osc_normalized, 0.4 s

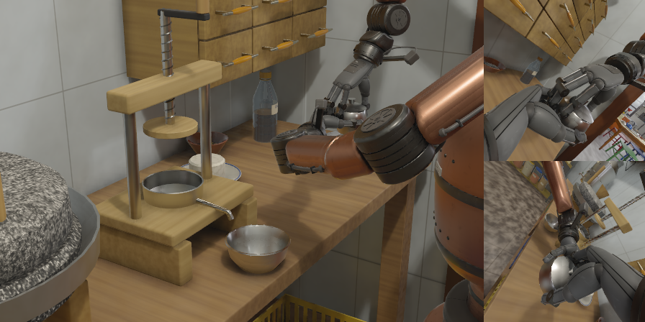R 382 -65 197, 0 0 -100, 60 80 0, 67, tips 13 0 105, 17 80 107, 3 80 106, -11 79 102. L 388 -67 192, -75 -66 -1, -66 75 0, 59, tips 12 -1 105, 18 -72 105, 3 -74 105, -11 -68 102. Camera 160 1350 647, 29 -89 -36, -95 -31 -1

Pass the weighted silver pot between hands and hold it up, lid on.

[0.003, -0.027, 0.279, 0.000, 0.002, -0.218, -0.61, 0.000, 0.000, 0.000, 0.000, 0.007, -0.001, 0.000, 0.000, 0.000, 0.000, 0.000, 0.000, -0.003, 0.002, 0.001, 0.000, 0.000, 0.000, -0.10, 0.000, 0.000, 0.000, 0.000, 0.000, 0.000, 0.000, 0.000, 0.000, 0.005, 0.009, 0.003]
